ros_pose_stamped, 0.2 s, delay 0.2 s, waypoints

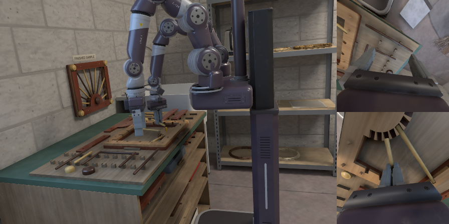R 380 -110 60, 0 0 -100, 73 68 -1, 8. L 289 331 159, 0 0 -100, -29 96 0, 94. Base. Camera -120 1217 435, 31 -92 -22, -95 -29 -10
right_pose: {position: {x: 0.3805, y: -0.1097, z: 0.0599}, orientation: {x: -0.398, y: -0.917, z: 0.002, w: 0.002}}
right_gripper: {position: 0.0084}
left_pose: {position: {x: 0.2894, y: 0.3310, z: 0.1594}, orientation: {x: -0.148, y: 0.989, z: 0.002, w: 0.002}}
left_gripper: {position: 0.0940}
base: {forward: 0.0000, left: 0.0000, turn_left: 0.000}

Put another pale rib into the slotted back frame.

right_pose: {position: {x: 0.3724, y: -0.1024, z: 0.0387}, orientation: {x: -0.399, y: -0.917, z: -0.002, w: -0.001}}
right_gripper: {position: 0.0004}
left_pose: {position: {x: 0.2893, y: 0.3311, z: 0.1594}, orientation: {x: -0.143, y: 0.990, z: -0.003, w: 0.001}}
base: {forward: -0.0001, left: 0.0000, turn_left: 0.000}
